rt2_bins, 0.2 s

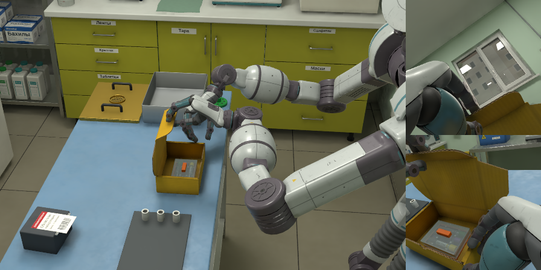R 690 -254 87, -19 64 -74, 98 20 -8, 27, tips 21 35 153, 29 83 155, 6 81 155. L 765 -127 231, 85 0 -52, -52 -1 -85, 11, tips 21 -46 153, 30 -76 155, 5 -77 156. Base. Camera 511 1496 1247, 8 -83 -55, -100 -10 0

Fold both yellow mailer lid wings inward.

0 134 124 151 127 127 119 195 128 128 128 128 127 128 128 128 128 116 130 139 125 145 128 199 128 132 128 128 126 128 128 127 128 128 128 128
